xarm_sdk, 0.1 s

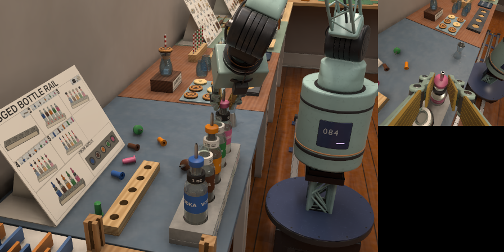R 631 -360 207, -62 -26 -74, -38 93 -1, 32. Base. Camera 1703 -175 665, -87 -23 -44, -26 97 0
arm.set_servo_cartesian([631.4, -360.4, 206.5, -179.3, -42.4, -158.2])
arm.set_gripper_position(153)
base.move(0.0, 0.0, 0.0)

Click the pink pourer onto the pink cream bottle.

arm.set_servo_cartesian([630.4, -360.7, 206.5, -179.3, -41.9, -158.3])
arm.set_gripper_position(100)
base.move(-0.1, 0.0, 0.0)
